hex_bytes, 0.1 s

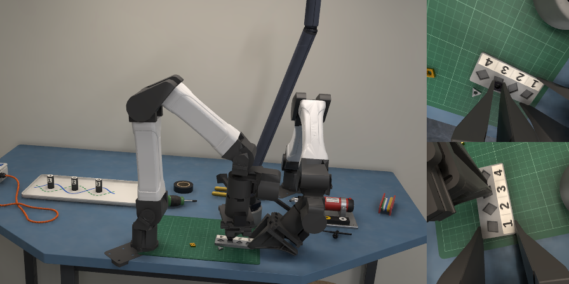R 133 653 1191, -57 82 7, 13 1 99, 44. L 76 638 1191, -2 99 11, 99 0 13, 11. Camera 669, 2 31 95, 100 -5 0

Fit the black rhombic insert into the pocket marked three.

8008008008008008007458037F4819800800800E60
